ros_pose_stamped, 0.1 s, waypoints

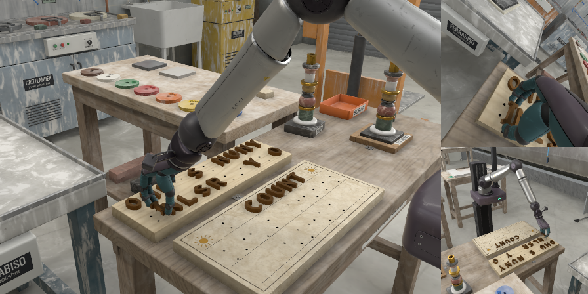R 640 248 69, 0 0 -100, 100 8 0, 41, tips 15 17 124, 23 73 126, 6 72 125, -10 40 60, -21 39 55. Base. Camera -52 713 601, 66 -62 -43, -68 -73 1
pose: {position: {x: 0.6398, y: 0.2482, z: 0.0694}, orientation: {x: -0.677, y: -0.736, z: -0.001, w: 0.000}}
gripper: {position: 0.0407}
thumb: {thumb_x: 0.0149, thumb_y: 0.0169, thumb_z: 0.1243}
index: {index_x: 0.0235, index_y: 0.0726, index_z: 0.1255}
middle: {middle_x: 0.0059, middle_y: 0.0724, middle_z: 0.1254}
ring: {ring_x: -0.0097, ring_y: 0.0401, ring_z: 0.0600}
little: {little_x: -0.0209, little_y: 0.0394, little_z: 0.0547}
base: {forward: 0.0000, left: 0.0000, turn_left: 0.000}

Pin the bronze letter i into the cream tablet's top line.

pose: {position: {x: 0.5835, y: 0.2017, z: 0.0759}, orientation: {x: -0.673, y: -0.740, z: 0.000, w: -0.002}}
gripper: {position: 0.0260}
thumb: {thumb_x: 0.0160, thumb_y: 0.0280, thumb_z: 0.1225}
index: {index_x: 0.0230, index_y: 0.0675, index_z: 0.1247}
middle: {middle_x: 0.0061, middle_y: 0.0671, middle_z: 0.1239}
ring: {ring_x: -0.0097, ring_y: 0.0411, ring_z: 0.0574}
little: {little_x: -0.0210, little_y: 0.0399, little_z: 0.0525}
base: {forward: -0.0004, left: 0.0003, turn_left: 0.000}
